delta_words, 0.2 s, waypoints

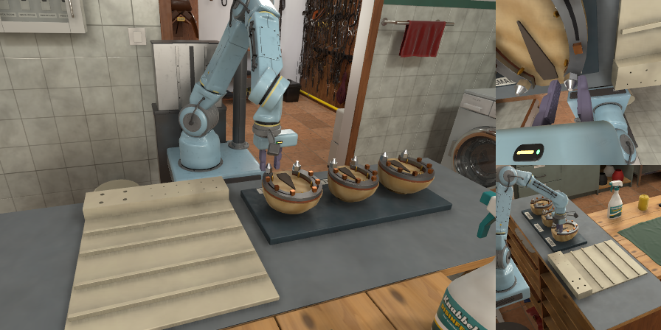R 56 364 750, 1 100 1, -94 1 -34, 28. Base. Camera 486, 1 44 90, 100 -3 0

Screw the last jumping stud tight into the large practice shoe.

R left 1 up 1 near 5 ccw 19 B500500500
